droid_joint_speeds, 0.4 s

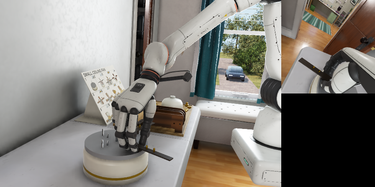R joints -8 10 120 43 44 -105, 541 196 116, 0 4 -100, 50 87 3, 33, tips 21 39 177, 34 93 178, 9 93 178, -14 57 92, -31 55 84. Torso joints 417. Base. Camera 472 888 432, 9 -97 -23, -99 -11 5

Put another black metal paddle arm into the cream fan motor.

[0.02, -0.16, -0.09, -0.29, 0.19, 0.23, 0.76, 0.002, 0.004, 0.000, 0.000, 0.000, 0.000, 0.000, 0.000, 0.000, 0.000, 0.000, 0.000, 0.000, 0.000, 0.000, 0.000, 0.000, 0.000, 0.000]
